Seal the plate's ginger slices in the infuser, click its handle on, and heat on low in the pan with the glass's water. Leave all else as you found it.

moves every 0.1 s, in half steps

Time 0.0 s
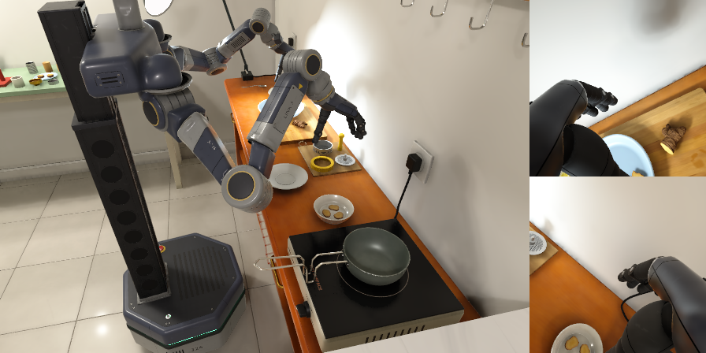C536 R549611452500600500595500531096t515488623i521606624m504606625r487607622l472604602e491610393 L527614574500600500405500468096t515512623i521394624m504394625r487393622l472396602e450606604

R498498500 L498498500
R498494500 L498494500
R498480500e502482502 L498480500e502482500
R498462500e502464502 L498462500e500464500
R496452500e502454502 L496452500e502456500
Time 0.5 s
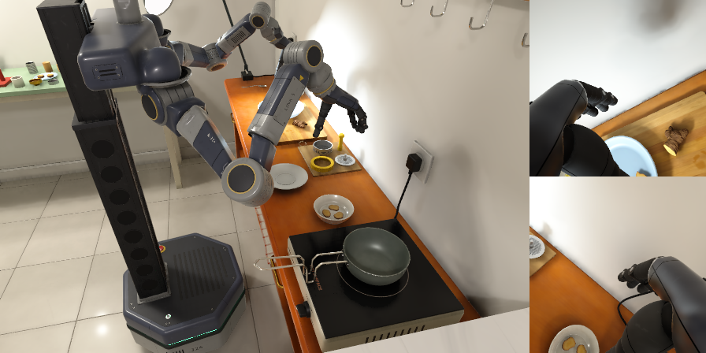C536 R549605452500600500595500531096t515488623i521606624m504606625r487607622l472604602e491605393 L527608574500600500405500468096t515512623i521394624m504394625r487393622l472396602e450602604

R496452500e504456500 L496454500e502458500
R498458502e502460502 L498460500e502462498
R498472502e496470502 L498472500e498470498
Le496486500
hold
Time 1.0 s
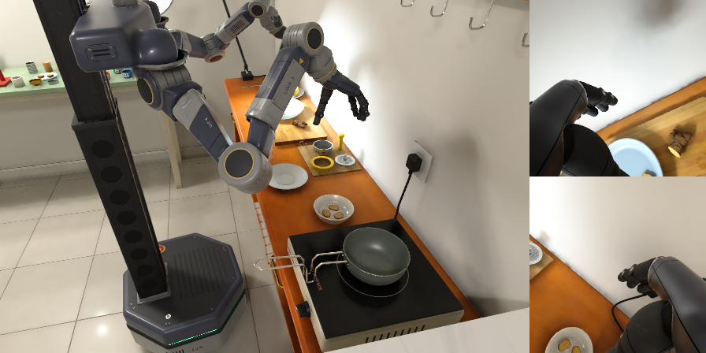C536 R548598452500600500595500531096t515488623i521606624m504606625r487607622l472604602e491596393 L527601573500600500405500469096t515512623i521394624m504394625r487393622l472396602e449593604

hold
hold
hold
B500500497
R498498500 B500497486
L498498500 B499494470
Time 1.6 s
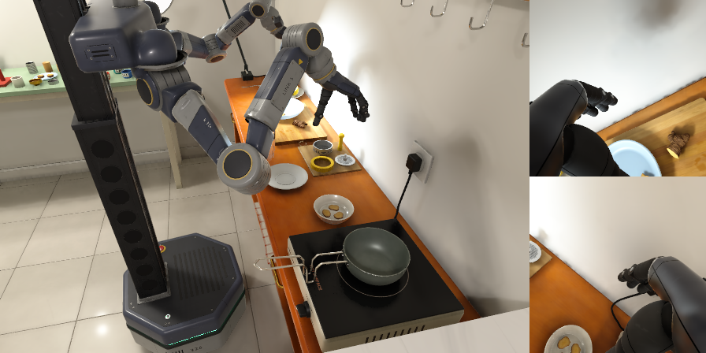C536 R548598449500600500595500530096t515488623i521606624m504606625r487607622l472604602e489596391 L529601571500600500405500470096t515512623i521394624m504394625r487393622l472396602e452593603

B498493458
B498493458
B499494471
hold
hold
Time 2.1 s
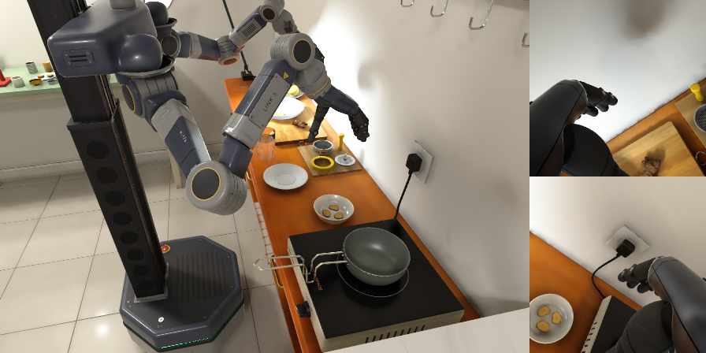C536 R543598428500600501598500518096t515488623i521606624m504606625r487607622l472604602e478597379 L538600552500600501402500482096t515512623i521394624m504394625r487393622l472396602e465593593

hold
hold
hold
L498498496
Lt509495502i500496498m500499500
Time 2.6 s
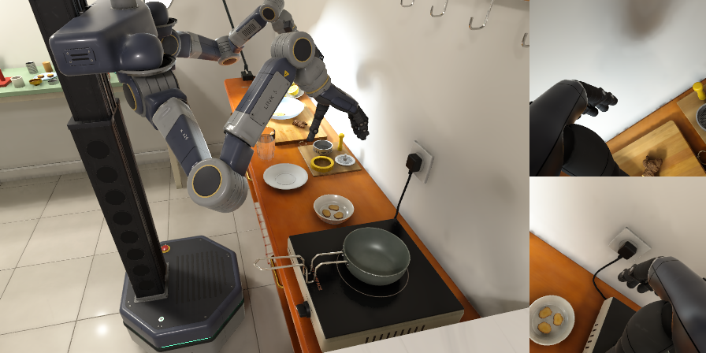C536 R543598430500600500598500519096t515488623i521606624m504606625r487607622l472604602e478596379 L538601553500600500402500481096t515512623i521394624m504394625r487393622l472396602e465593594

Lt540471500i501488494m500489498r500496499l500499499
Lt558440485i504472483m500473493r498485494l497496497
Lt547416465i505465474m500465486r497477489l493488491
Lt506413453i505471476m500470483r496474484l489482485
Lt482440465i502486487m500485489l491484485
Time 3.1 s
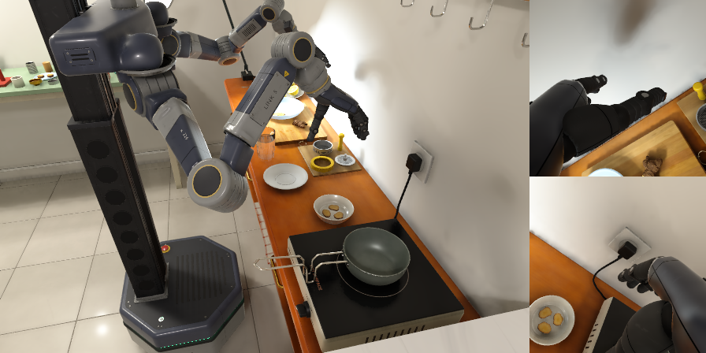C536 R543598430500600500598500519096t515488623i521606624m504606625r487607622l472604602e478596379 L538601553500600500402500481063t580441601i525366607m504362615r485374614l468390598e465593594

Lt483473484m500491492r498491493l494490488
Lt489493497i501502501m501499499l498498496
Lt494504507i502510510m501528516r501514510l499501501
Lt490511514i502519516m501586512r504562516l504532517
Lt483518516i502526518m501604470r506596485l513572505
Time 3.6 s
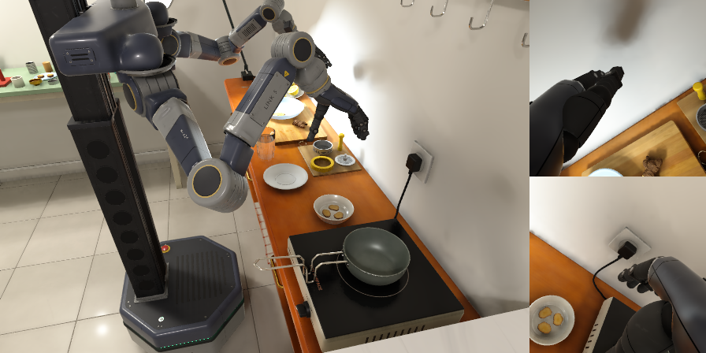C536 R543598430500600500598500519096t515488623i521606624m504606625r487607622l472604602e478596379 L538601553500600500402500481012t555404583i528367608m505387625r484383617l461385594e465593594

Lt478518513i501519512m501573441r506580445l517579471
Lt483509504i501511505r503539444l509550453
Lt491503499i500507503l506514465
Lt497502499m500500494l503500488
Lt500503501m500500497r500499495l502499495
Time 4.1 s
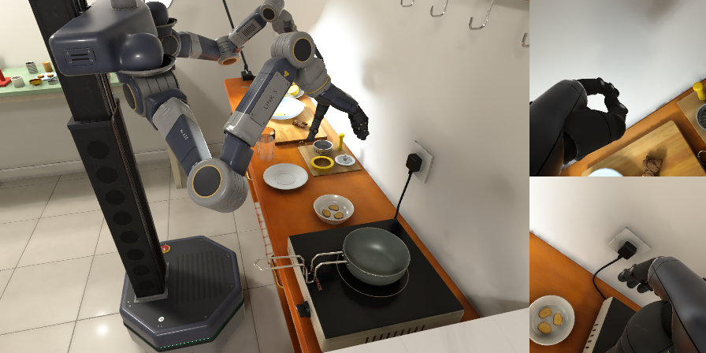C536 R543598430500600500598500519096t515488623i521606624m504606625r487607622l472604602e478596379 L538601553500600500402500481000t533418593i529389620m506460566r490464563l477464559e465593594

L491510515500502500500l501499496
L482528533500506498500r500500498l500500498
L473546552500510496500r500499499l500500499
L466556564500514496500t499501500l500499499
L465560570500518496500l500499499
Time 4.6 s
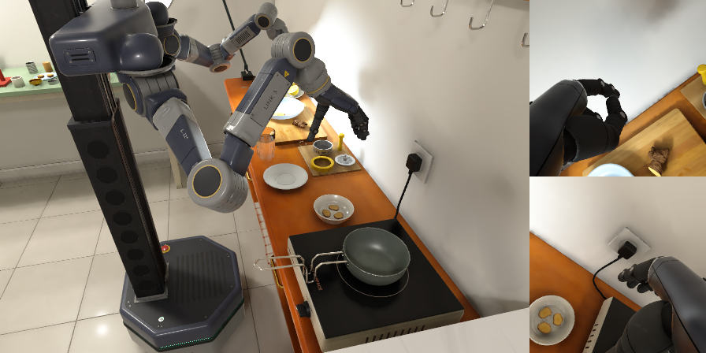C536 R543598430500600500598500519096t515488623i521606624m504606625r487607622l472604602e478596379 L533610564502600500401502488000t533422595i529390621m506460564r490462559l478463555e452603598

L465562570502522494500e409554512
L464562569502524494500
L464560569500522494500
L464560569499522492500
L466562568499524492500
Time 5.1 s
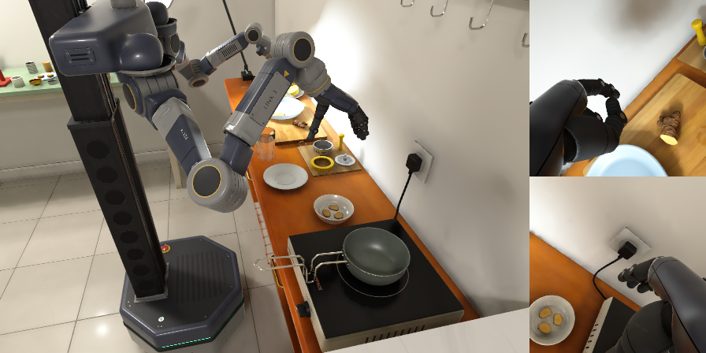C536 R543598430500600500598500519096t515488623i521606624m504606625r487607622l472604602e478597379 L525626581507600499401507508000t532422595i529390621m506460564r490462559l478462554e428618597

L466562568500524494500
L465562570500522496500e455518487
L464560569500520496500e463512490
L468558566500516496500e473510490
L474546554500512496500
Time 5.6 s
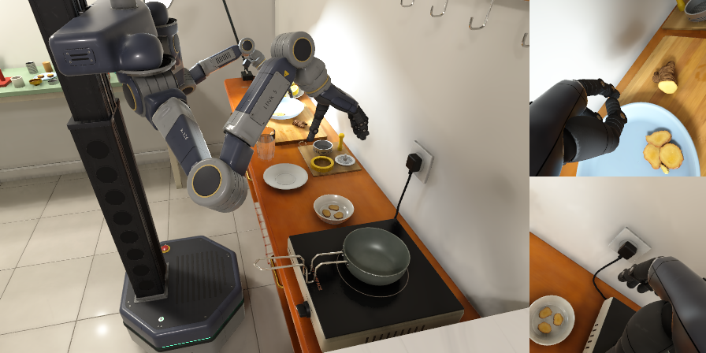C536 R543598430500600500598500519096t515488623i521606624m504606625r487607622l472604602e478596379 L515645602512599496405513529000t532422595i529390621m506460564r490462559l478462554e416623593

L480532537500508498500
L487518519
L494506506
L498498500500500500500
hold
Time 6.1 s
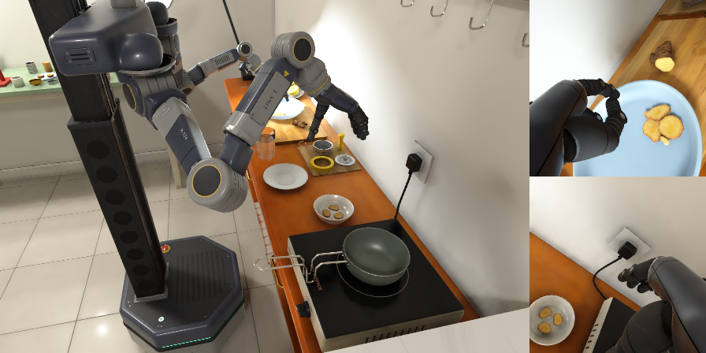C536 R543598430500600500598500519096t515488623i521606624m504606625r487607622l472604602e478596379 L512650608513599495406514532000t532422595i529390621m506460564r490462559l478462554e415624592

hold
hold
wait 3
L481518487503500508500
L466538474505500516500
L468544474507500516500
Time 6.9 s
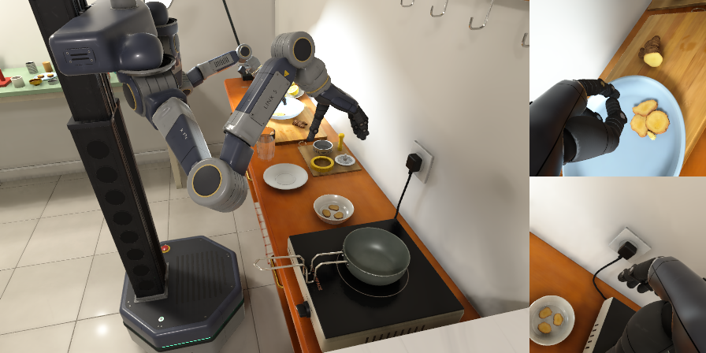C536 R543598430500600500598500519096t515488623i521606624m504606625r487607622l472604602e478596379 L509654605507600497406508533000t532422595i529390621m506460564r490462559l478462554e413626591

L475542482505500514500
L485536489503500510500
L494528498
L498516500
hold
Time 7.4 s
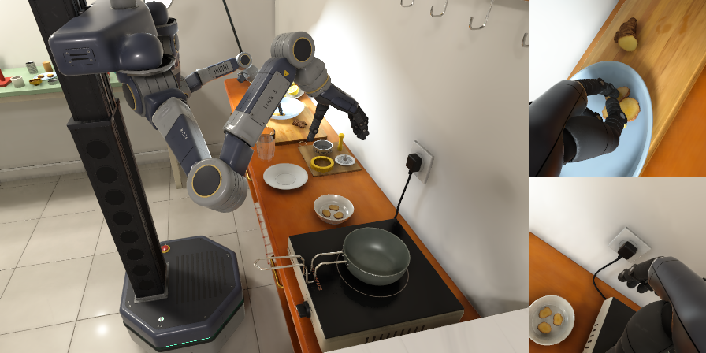C536 R543598430500600500598500519096t515488623i521606624m504606625r487607622l472604602e478596380 L505662603501600500405501533000t532422595i529389621m506460564r490462559l478462554e412628587

hold
hold
L502504500e503492510
L506504502i499502501
L510504505502500504500
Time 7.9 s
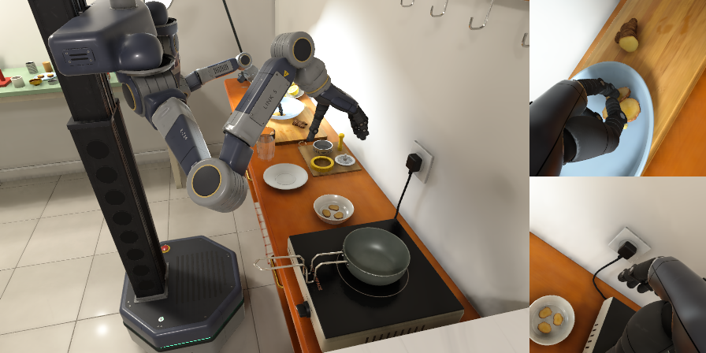C536 R543598430500600500598500519096t515488623i521606624m504606625r487607622l472604602e478596380 L506662603501600500406501533000t532422595i529390621m506460564r490462559l478462554e412628588

L516504507i499502501
L521504513
L523506519
L520506525500500502500i498502501
L514502531
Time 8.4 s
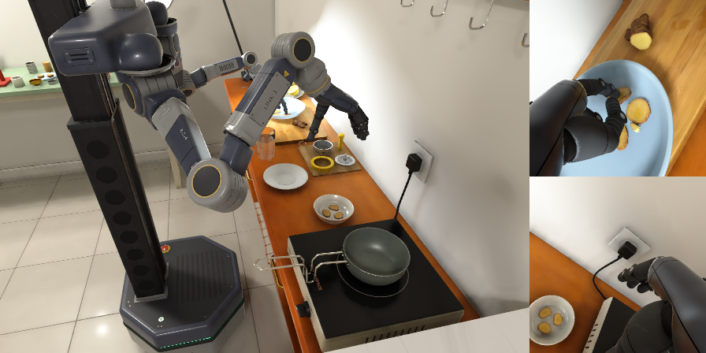C536 R543598430500600500598500519096t515488623i521606624m504606625r487607622l472604602e478596380 L512662607500600499406500533000t532422595i530389621m506460564r490462559l478462554e417625592

L506502534
L500502534i498503502
L496502534
L492502535
L490502537
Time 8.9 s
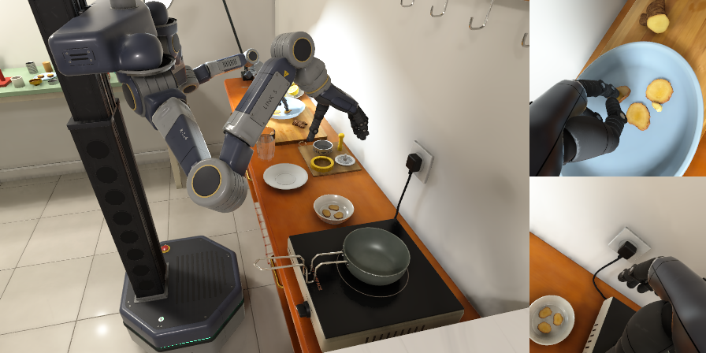C536 R543598430500600500598500519096t515488623i521606624m504606625r487607622l472604602e478596379 L512662615500600499406500533000t532422595i529388621m506460564r490462559l478462554e420621595

L490502533i498505502
L493502520
hold
L504504494
L509504483
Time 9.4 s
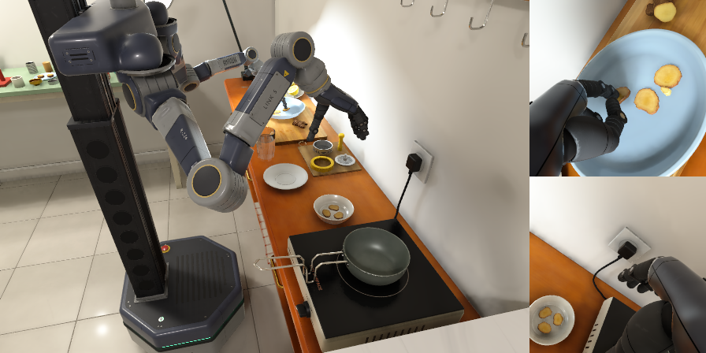C536 R543598430500600500598500519096t515488623i521606624m504606625r487607622l472604602e478596379 L511662619500600499406501533000t532422595i528390622m506460564r490462559l478462554e420620596

L513504477i500504501
L513506477i501504501e506498502
L507506486
L502506494i502501500
hold
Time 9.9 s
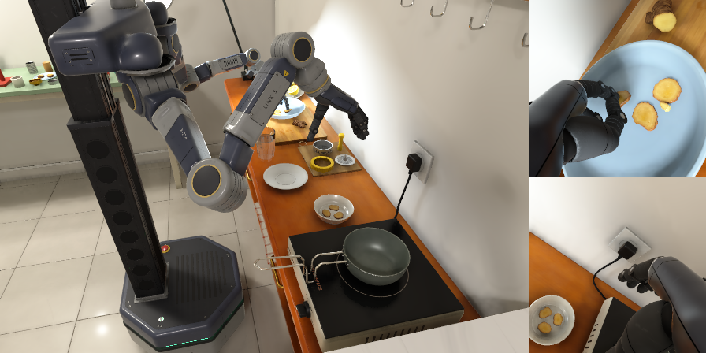C536 R543598430500600500598500519096t515488623i521606624m504606625r487607622l472604602e478596380 L514662616501600500405501533000t532422595i527393623m506460564r490462559l478462554e421620596

Li503500499
L498502496i502500499
L491492493
L481480485
L460480467502500502500
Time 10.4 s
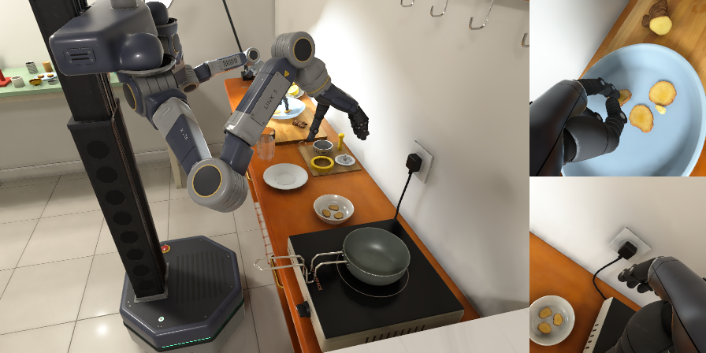C536 R543598430500600500598500519096t515488623i521606624m504606625r487607622l472604602e478596379 L512660614500600500406500533000t532422595i530392621m506460564r490462559l478462554e419621595

L443490452i499499500
L445500456
L458506467
L477514482
L494520494500502502500e496502498
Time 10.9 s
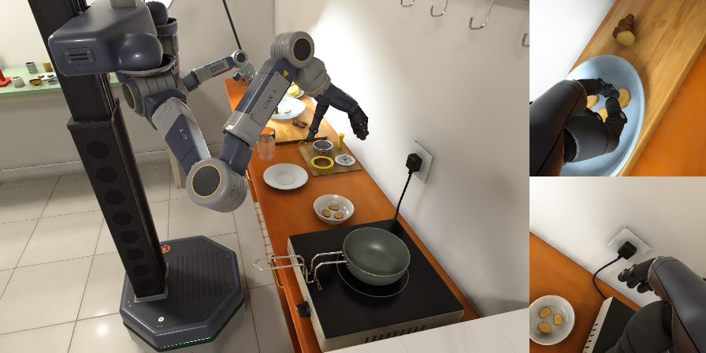C536 R543598430500600500598500519096t515488623i521606624m504606625r487607622l472604602e478596379 L500661604499600501406499533000t532422595i529391621m506460564r490462559l478462554e409629587

L500512500
L502504502i500501501
L510502501
L516502501
L520504503
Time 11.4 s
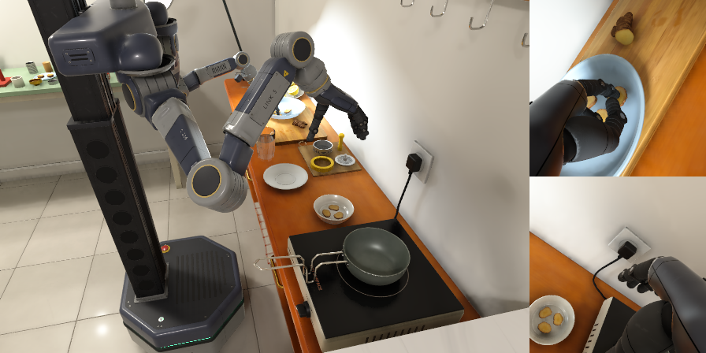C536 R543598430500600500598500519096t515488623i521606624m504606625r487607622l472604602e478596379 L503662605499600501406499534000t532422595i529390621m506460564r490462559l478462554e410628588

L522504507
L523504509
L523502511
L515486509500498500500
L511468511500498496500i498501501
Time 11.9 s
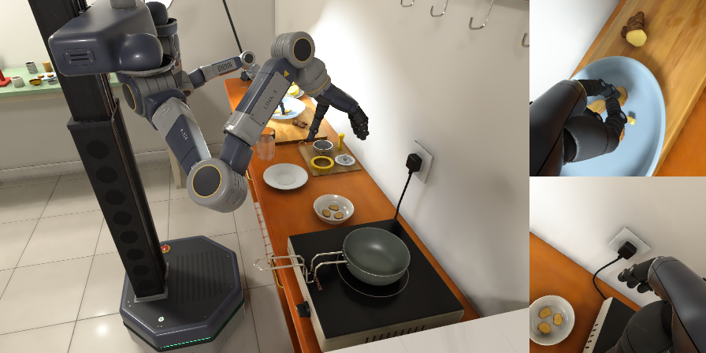C536 R543598430500600500598500519096t515488623i521606624m504606625r487607622l472604602e478597379 L509661607499600500406499533000t532422595i529391622m506460564r490462559l478462554e415625591

L518454523497500488500i499500500
L526450532495500482500
L524460530495500484500i501499499
L515474521495500490500
L509486509
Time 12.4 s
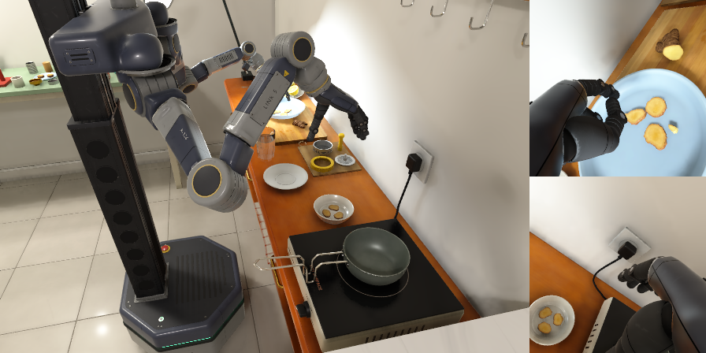C536 R543598430500600500598500519096t515488623i521606624m504606625r487607622l472604602e478596379 L515651613511599496406512533000t532422595i529390621m506460564r490462559l478462554e418622595

L502494502500500498500
hold
hold
hold
Lt500506508i498501501m500500501
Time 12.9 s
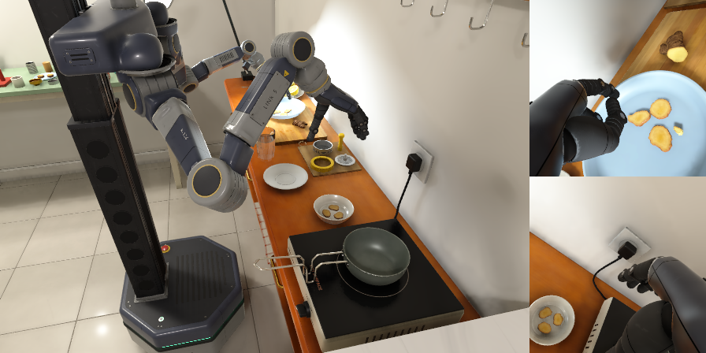C536 R543598430500600500598500519096t515488623i521606624m504606625r487607622l472604602e478596379 L515650614512599496406512533000t532422595i529390621m506460564r490462559l478462554e419621595

Lt497526523i493502502m500499503r500500501
Lt490562531i492503502m500499505r500499504l500500501
Lt488571522i491505502m500497508r500500503l501500502
Lt487557508i493503501m501498506r500498505l501499504
Lt491534497i495501500m500498505
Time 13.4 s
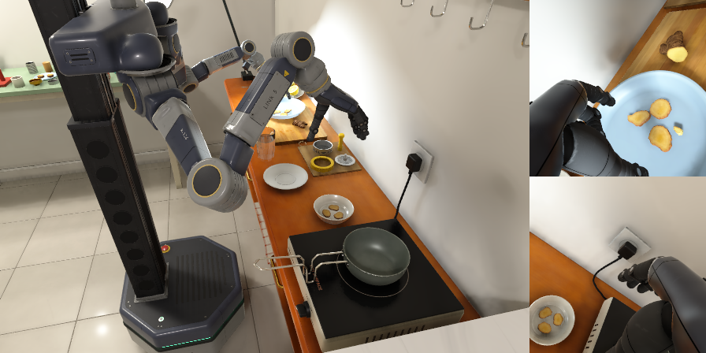C536 R543598430500600500598500519096t515488623i521606624m504606625r487607622l472604602e478596379 L515650614512599496406512533058t519499627i517394624m506457572r490461564l479462557e419621595

Lt494518496i497500500r500499503
hold
Lr500500501l500499501
Lt500502499
L506500498502504502500t500489501i500507502l500500501
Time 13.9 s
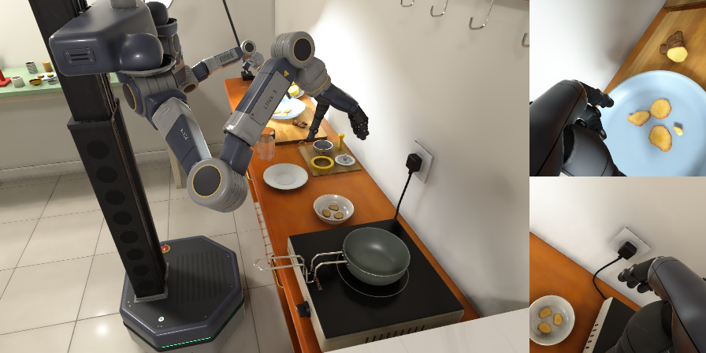C536 R543598430500600500598500519096t515488623i521606624m504606625r487607622l472604602e478596379 L515650614512599496406512533071t515511623i515394624m506457574r490460566l479461559e419621595

L524504492502514506500t500485500i500512502e529476520
L537506488503524510500t500488500i500511501e552462527
L545508485505532512500t500495500i500507500e568458522
L543508483507532510500t500498500i500504500e571460515
L537506486507524508500t500496500
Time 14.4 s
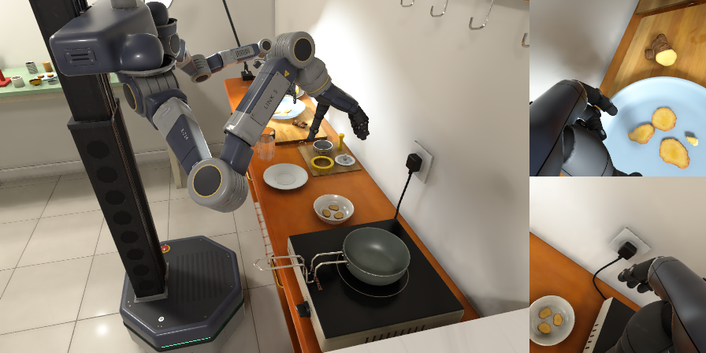C536 R543598430500600500598500519096t515488623i521606624m504606625r487607622l472604602e478597379 L526653610502600499417502556049t515496624i515408626m506457574r490460566l478461560e433612601

L525502490504516506500t501486500i501512501m500500499r500499499l500500499
L510500495t500498497i500504495m501500500r500499500l501500500
L500498498t500495490i500510483
Lt500496483i500506482m500500501r500500501
Lt501493486i501506488
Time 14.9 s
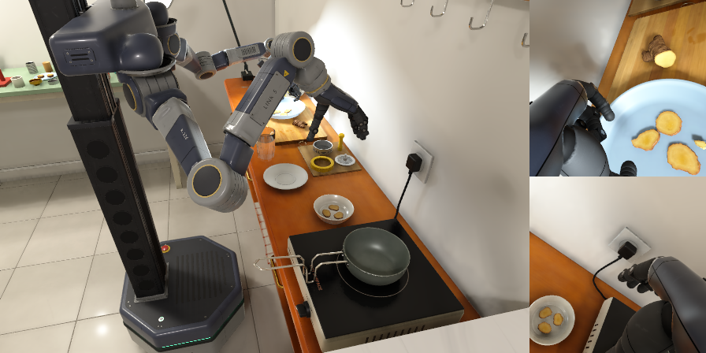C536 R543598430500600500598500519096t515488623i521606624m504606625r487607622l472604602e478597379 L528653609500600500420500560031t516485611i516423609m506457574r490459566l479461560e438609601

Lt500492497i501506499m500500499r500500499l500500499
Lt500500498i500501499m500499500r499500500l499500500
Lt500499498i500500499
Lt500501497m500500501r500500501
Ll501500500
Ll501500500
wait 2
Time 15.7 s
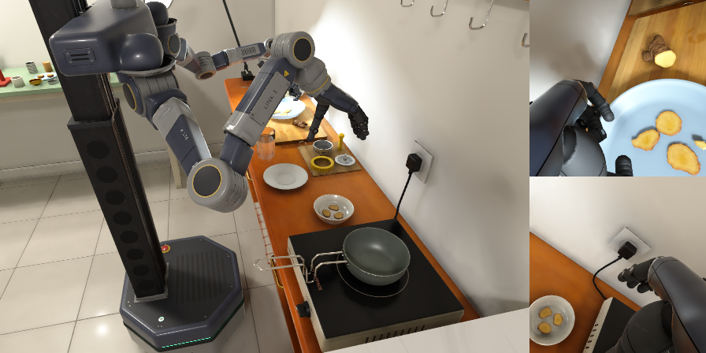C536 R543598430500600500598500519096t515488623i521606624m504606625r487607622l472604602e478597379 L528653609500600500420500560027t516482606i516424607m506456575r490459566l479461560e438609601

L496520494t500499500i500501500
L491540489t501494499i501506499m500500498r500500498l500500499
L489548487t500497500i500503500m500500499r500501500l500499500
L491544491502500498500t501494499i501505499m500500499r500500499l500500499
L494536494t501488497i502511496m500500497r500500497l500500498
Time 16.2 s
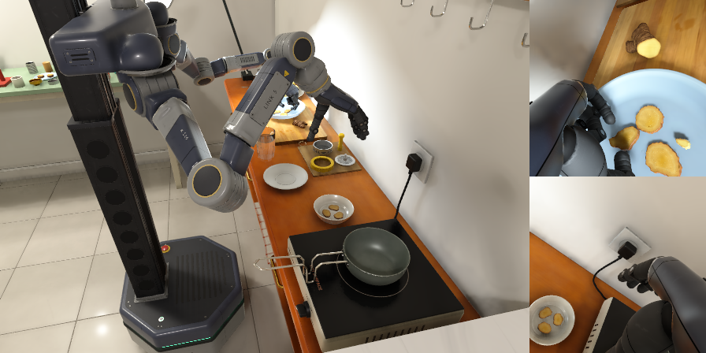C536 R543598430500600500598500519096t515488623i521606624m504606625r487607622l472604602e478597379 L527664607500600500420500560018t517476606i517430607m506456573r490460565l479461559e437614598

L498526498t500501500i500502500m500500501r499500500l501500500
L498514498t500504501i499496502r500500501l500500501
hold
Lt500504502r500500501
Li500497501
hold
L500498500
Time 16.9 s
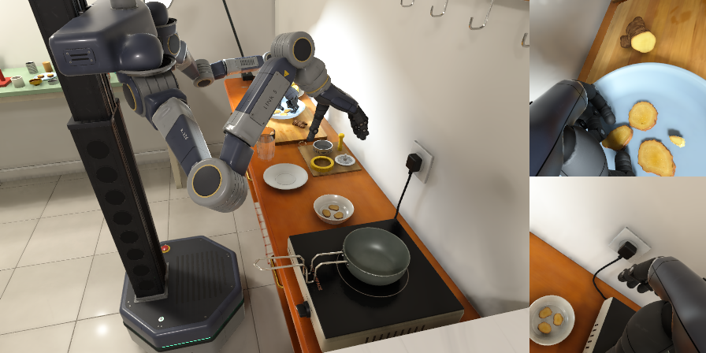C536 R543598430500600500598500519096t515488623i521606624m504606625r487607622l472604602e478597379 L527666607500600500420500560020t517478607i517429607m506456574r490460566l478461560e436616597

Lt500496500i500503501
L498498500t500495500i500504501
L498498500i500505500
Lt501497500i501505500
Li501505500
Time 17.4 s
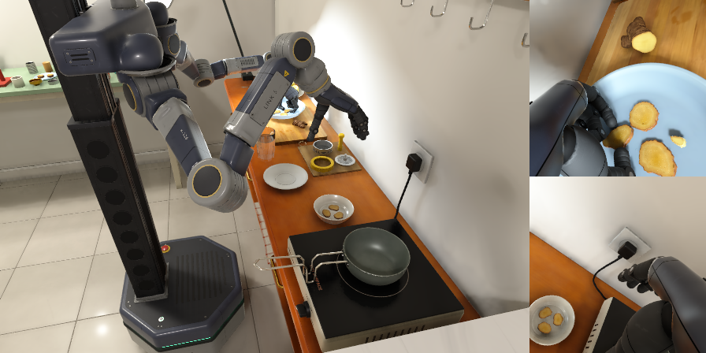C536 R543598430500600500598500519096t515488623i521606624m504606625r487607622l472604602e478597379 L527666607500600500420500560014t517473607i517433608m506456574r490460566l478461560e436616597

Li501505500
Li500501500
Lt500499499i500502499m500500499r500500499l501500499
Lt500497498i500503498m500500497r500500497l501500497
hold
